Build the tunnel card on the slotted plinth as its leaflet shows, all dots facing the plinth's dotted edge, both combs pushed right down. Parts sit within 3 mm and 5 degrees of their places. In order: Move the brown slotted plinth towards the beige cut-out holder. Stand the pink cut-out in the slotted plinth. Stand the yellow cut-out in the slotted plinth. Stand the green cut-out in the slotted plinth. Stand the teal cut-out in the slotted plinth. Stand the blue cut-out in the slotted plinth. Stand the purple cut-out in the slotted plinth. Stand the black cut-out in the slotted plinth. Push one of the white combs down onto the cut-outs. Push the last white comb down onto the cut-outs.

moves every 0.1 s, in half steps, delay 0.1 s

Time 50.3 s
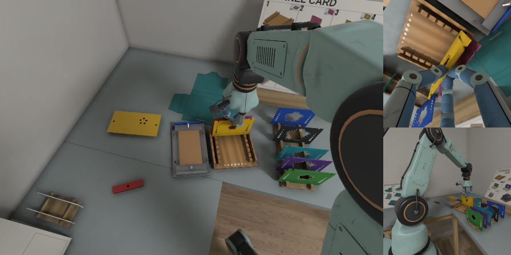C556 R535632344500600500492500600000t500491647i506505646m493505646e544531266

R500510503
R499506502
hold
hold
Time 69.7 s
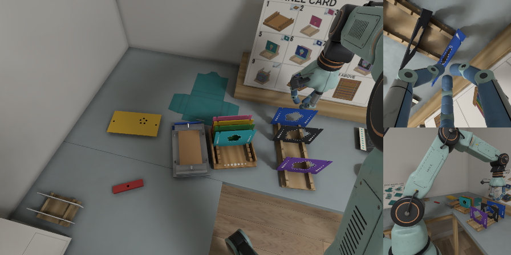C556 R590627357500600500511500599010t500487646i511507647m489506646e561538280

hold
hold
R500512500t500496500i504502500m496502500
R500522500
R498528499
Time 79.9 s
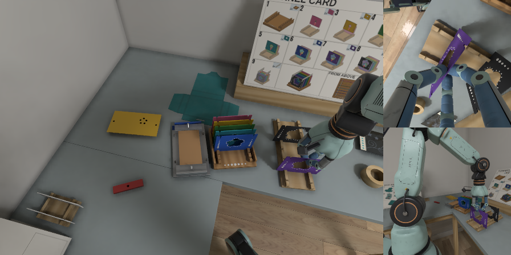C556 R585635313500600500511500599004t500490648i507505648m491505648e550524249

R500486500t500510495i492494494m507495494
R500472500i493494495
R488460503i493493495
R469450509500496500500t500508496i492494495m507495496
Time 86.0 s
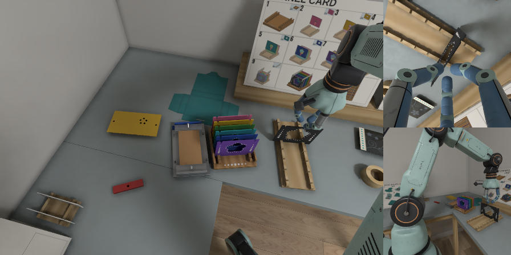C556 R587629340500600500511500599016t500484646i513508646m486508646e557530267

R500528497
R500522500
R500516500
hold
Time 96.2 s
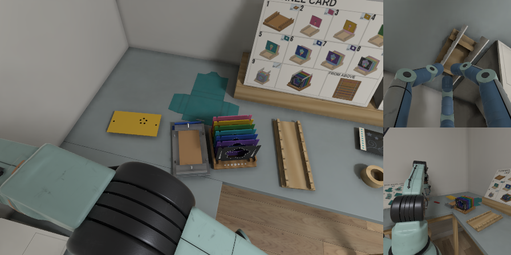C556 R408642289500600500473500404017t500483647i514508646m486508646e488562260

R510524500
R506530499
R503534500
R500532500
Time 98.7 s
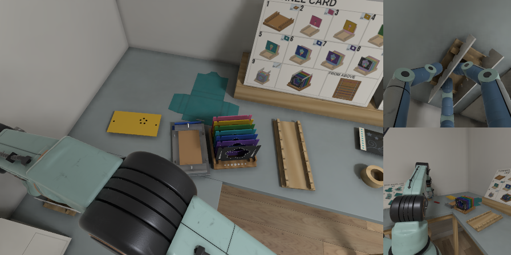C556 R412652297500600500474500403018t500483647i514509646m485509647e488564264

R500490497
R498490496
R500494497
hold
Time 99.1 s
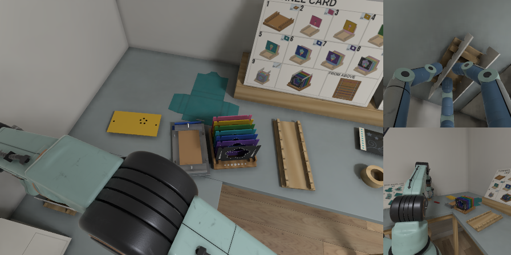C556 R412650296500600500474500403018t500483647i514509646m485509647e489564264

hold
Rt500505500i497497500m505497500
hold
Rt500505500i496497500
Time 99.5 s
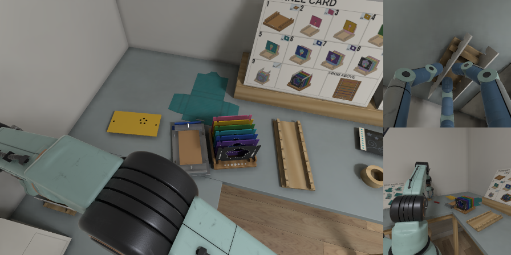C556 R412650296500600500474500403012t500486647i513507646m488507647e489564264

Rt500505500i496498500m505497499
Rt500505500i496498500m505497499
Rt500505500i496498500m505497500
R500498500t500500499i500499500m505497500
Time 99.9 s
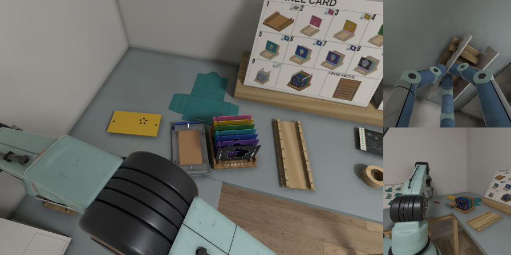C556 R412650296500600500474500403004t500490647i509506647m492506647e489564264

R500496500t500502499i498498499m502498499
R500492500t500506497i494496497m505496496
R500480500t500510495i490494494m508494493
R500468500t500509496
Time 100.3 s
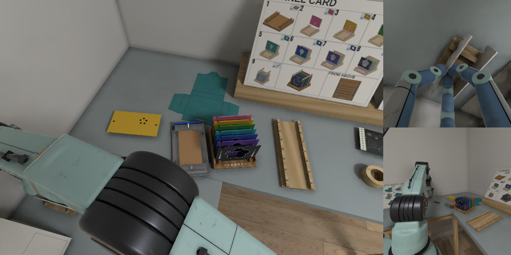C556 R412648296500600500474500403001t500491647i507505646m494505647e489563263

R510448503500504500500
R526430509500508500500m508494495
R550428516500514500500
R571438524500522500500
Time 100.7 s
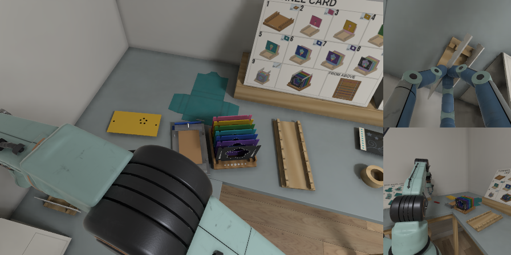C556 R418635298500600500468500405000t500491647i507505646m494505646e495555263

R585450529500528500500
R591460531498530499500
R594470531498530499500
R595476532500530497500
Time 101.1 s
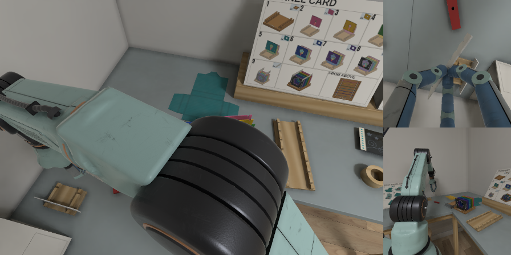C556 R437626305499600500448500414000t500491647i507505646m494505646e510543262

R597480533500530497500
R597484533501530498500
R595488532500532500500
R597488533498532499500
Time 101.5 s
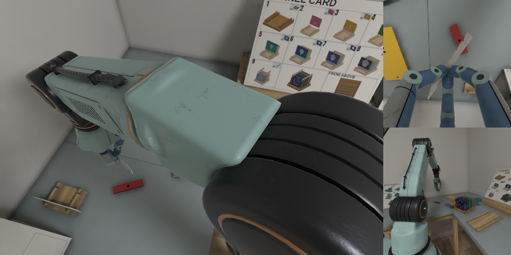C556 R458622312499600500430500429000t500491647i507505646m494505646e524534260

R597490533500530497500
R597492533500530497500
R600494533501532498500
R599496534501532498500
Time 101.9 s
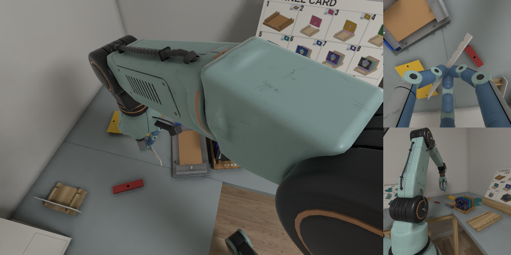C556 R479620319499600500415499447000t500491647i507505646m494505646e534530257

R597498533500530497500
R597498533498530499500
R597498533501532498500
R600500533501532498500
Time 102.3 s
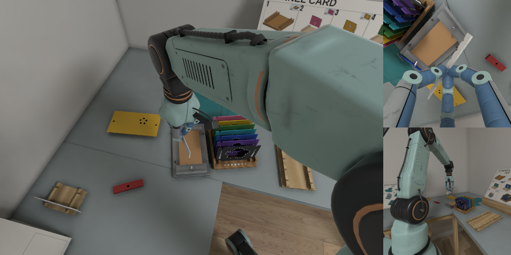C556 R501620326499600500405499469000t500491647i507505646m494505646e540527255

R595502532500530497500
R589504530500528497500
R570508523501522498500
R547512517501514498500
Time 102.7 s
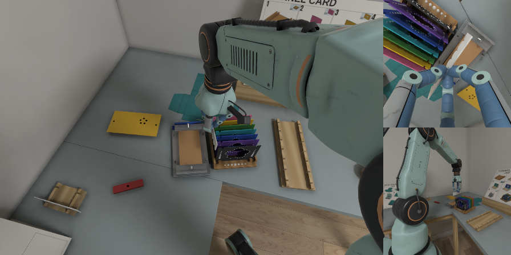C556 R521621333499600500400499491000t500491647i507505646m494505646e543527255

R524508508501508498500
hold
R500500500
hold
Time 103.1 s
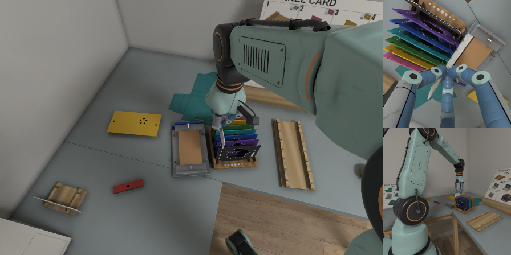C556 R523622334500600500400500493000t500491647i507505646m494505646e543527255

hold
R499504502498500496500
R499508502497500490500
R500510500499500492500t500509496i494494496
R501512498499500494500
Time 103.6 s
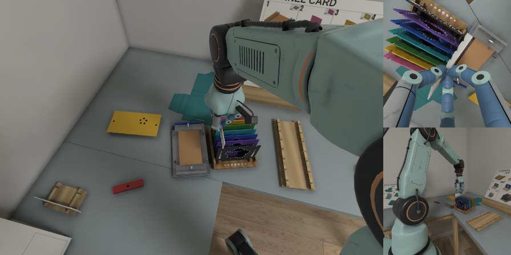C556 R523623334505600499400505493000t500491647i507505646m494505646e542528257

R501512498
R500512500t500508496i492494495
R500512500
R500512500
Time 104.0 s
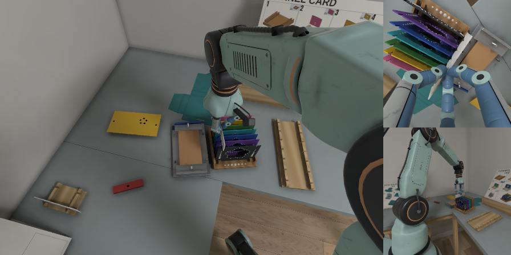C556 R523626334506600499400506493000t500492647i507505646m494505646e542528258

R500512500
R500510500
R500510500
R500512500
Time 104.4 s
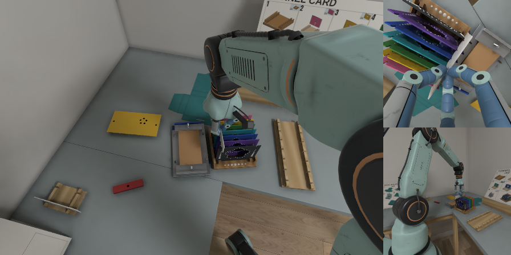C556 R523628334506600499400506493000t500492647i507505646m494505646e542529259

R500512500
R498508499
R498504499
hold
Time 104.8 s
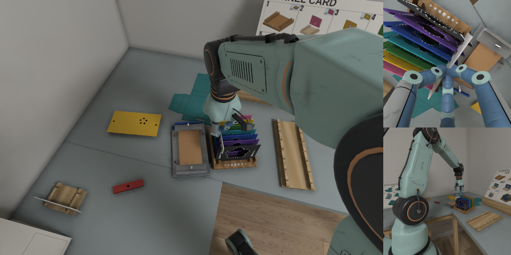C556 R523630334506600499400506493000t500492647i507505646m494505646e541529260

hold
Rt500506497i495496497m506496497
Rt500502499i498499499m502499499
Rt500499500i501501500m499501500
Rt500497500i503502500m497502500
Rt500496500i502501500m496502500
hold
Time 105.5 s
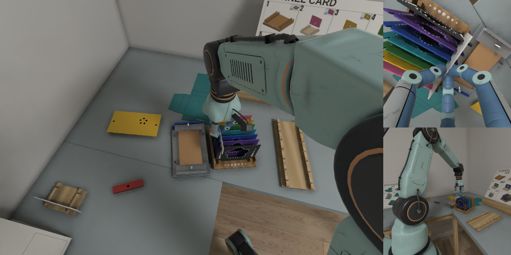C556 R523630334506600499400506493006t500489647i509507646m492507646e541529260

Ri501500500m498500500
hold
R502498501
R502492501t500499500
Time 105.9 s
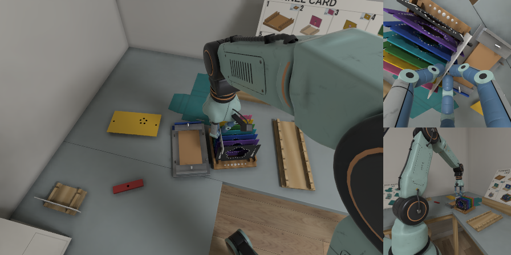C556 R523630334506600499400506493009t500487647i510507646m490507646e542529260

R500486500t500499500
R498482499i501500500
R502482501m499500500
R512490501501500506500
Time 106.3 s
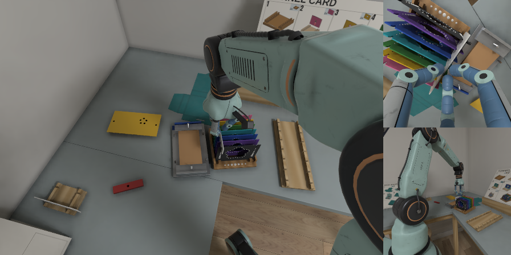C556 R523626334506600499400506493010t500486647i510507646m490507646e542528258

R518500503502500511500t500501499i501500500
R513508502501500508500
R504510501
R500508500
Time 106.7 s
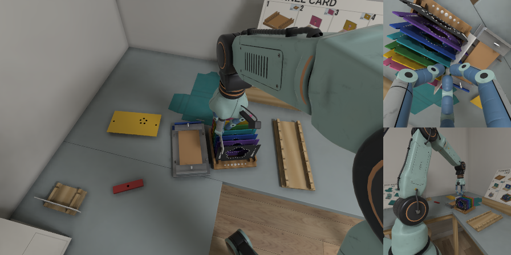C556 R526627334500600500400500493010t500487646i511507646m489507646e543528258

R500500500
R500486500i501500501m499500501
R500474500
R500480500
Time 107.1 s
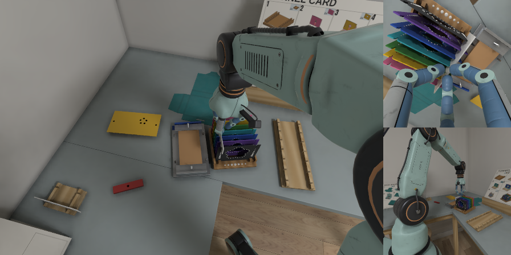C556 R525624334500600500400500493010t500487646i511507647m488507647e543527257

hold
hold
R497500498t500498501i501501500m499501500
R478500489500494500500t500496501i503502500m497502500
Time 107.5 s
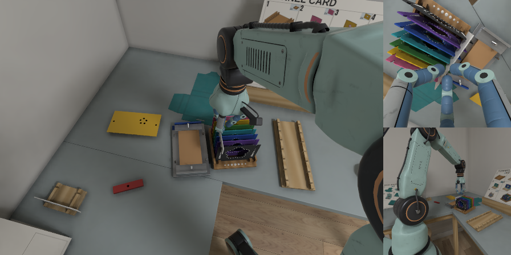C556 R525624334501600500400500493011t500487646i512507647m488507647e543527256

R452500480500484500500
R423500469500476500500t500497500
R405500461500472503500
R397500458500470503500
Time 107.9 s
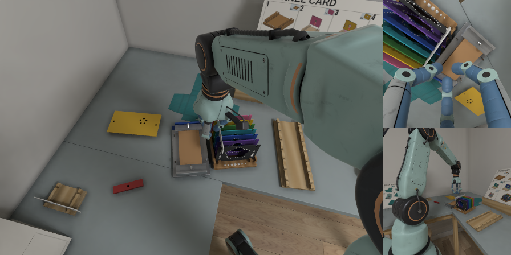C556 R510624328500600500403500477018t500483647i514508647m486509647e542527254

R397500458500468500500
R397502458500468500500
R397502458499470502500
R399502459499470502500
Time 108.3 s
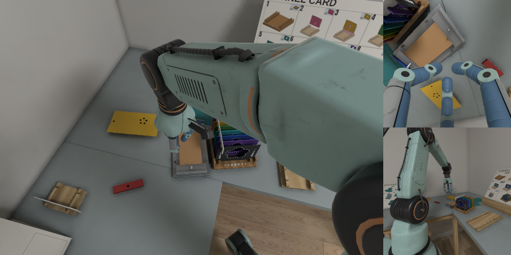C556 R488624318501600501411501455018t500483647i514509647m485509647e537528255

R397502458499468502500
R397504458499470502500
R397506458499468502500
R397508458499468502500
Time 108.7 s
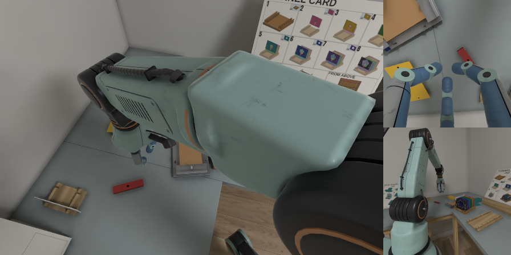C556 R466625309501600500424501435018t500483647i514509647m485509647e528532257

R397508458499470502500
R397510458499470502500
R399512459499470502500
R399514459500470503500
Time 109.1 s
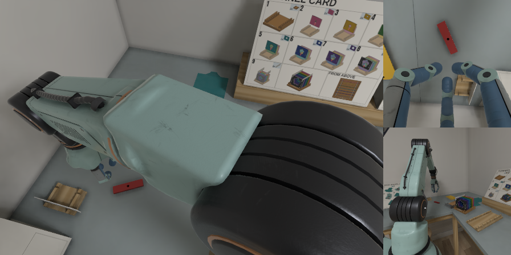C556 R441627299501600500443501418018t500483647i514509647m485509647e515538259

R399518459500468503500
R402524459499468502500
R403528460499470502500
R406540462500472503500
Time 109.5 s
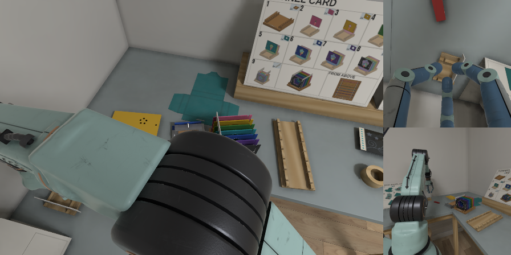C556 R422631291501600500462500408018t500483647i514509647m485509647e499549259

R417548467500476503500
R445550477499484502500
R473544490499492502500
R491526499
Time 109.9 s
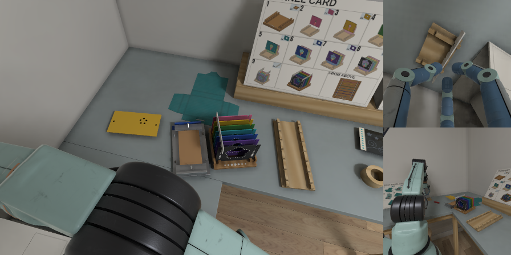C556 R409642286501600500474500403018t500483647i514509647m485509647e489560258

hold
R500500500
hold
R500502500
R502510501
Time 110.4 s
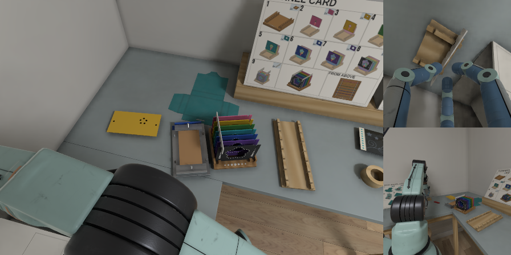C556 R409643286500600500474500403018t500483647i514509647m485509647e489560258

R502520501
R503528500
R501528498
R500520500
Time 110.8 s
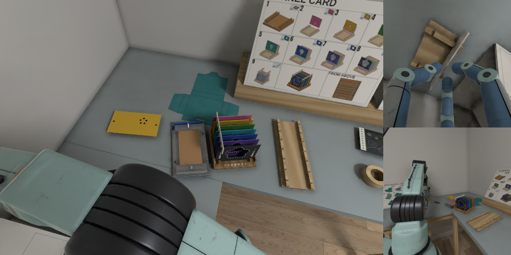C556 R409647286500600500474500403018t500483647i514509647m485509647e488562259

R500516500
hold
hold
R500500500
